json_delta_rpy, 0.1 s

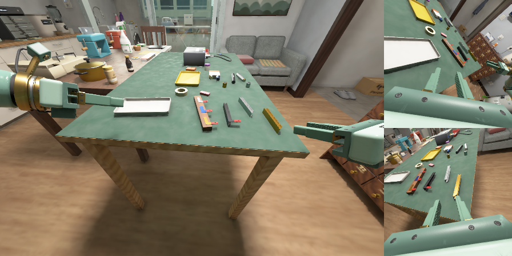R 607 -214 74, 75 46 -47, 50 -86 -5, 35. L 580 262 109, 61 -67 -43, -53 -75 41, 36. Camera 329 16 278, 74 14 -66, 18 -98 0

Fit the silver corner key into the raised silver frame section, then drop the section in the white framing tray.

{"right": {"position": {"x": 9.4, "y": 6.2, "z": -0.6}, "rotation": {"roll": -0.3, "pitch": 0.4, "yaw": -1.1}}, "left": {"position": {"x": 11.4, "y": -0.1, "z": 2.1}, "rotation": {"roll": -0.6, "pitch": 1.0, "yaw": 0.6}}}
